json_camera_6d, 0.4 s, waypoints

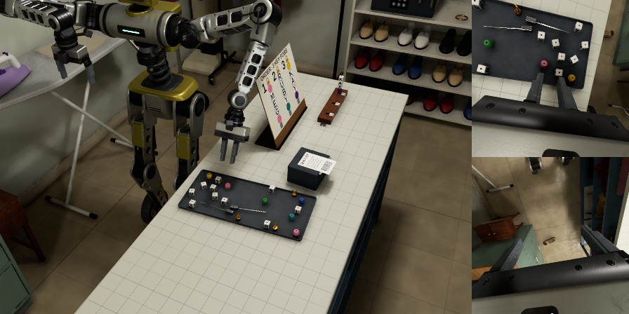R -543 -272 1571, 4 77 64, 91 24 -34, 110. L -28 6 1574, -17 96 24, -91 -25 34, 26. Base. Camera 1113, -4 -77 -64
{"right": {"position": [-0.543, -0.272, 1.571], "rotation": [0.411, -0.597, 0.689, 0.911, 0.239, -0.337], "gripper": 0.110}, "left": {"position": [-0.028, 0.006, 1.574], "rotation": [-0.389, 0.163, -0.907, -0.906, -0.246, 0.344], "gripper": 0.026}, "base": [0.000, 0.000, 0.000]}

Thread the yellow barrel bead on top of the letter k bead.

{"right": {"position": [-0.544, -0.272, 1.571], "rotation": [0.411, -0.597, 0.689, 0.911, 0.239, -0.337], "gripper": 0.110}, "left": {"position": [-0.096, 0.039, 1.615], "rotation": [-0.648, 0.055, -0.760, -0.699, -0.438, 0.565], "gripper": 0.026}, "base": [0.000, 0.000, 0.000]}
